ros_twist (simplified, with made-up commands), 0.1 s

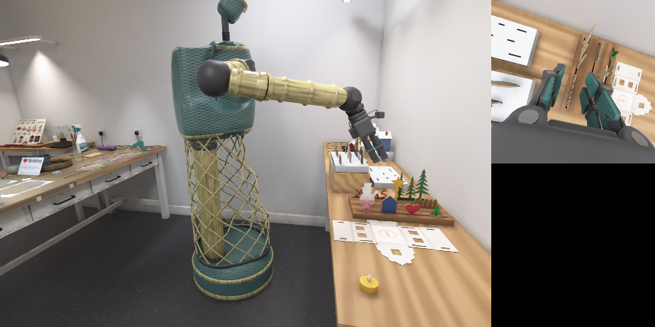R 390 -810 189, 40 -26 -88, -55 -84 0, 38. Base. Camera -343 -1543 434, 28 92 -27, 95 -31 -5

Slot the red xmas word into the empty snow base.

twist: {linear: {x: -0.047, y: 0.013, z: -0.203}, angular: {x: 0.07, y: 0.16, z: 0.04}}
gripper: {position: 0.038}
cmd_vel: {linear: {x: 0.000, y: 0.000}, angular: {z: 0.00}}
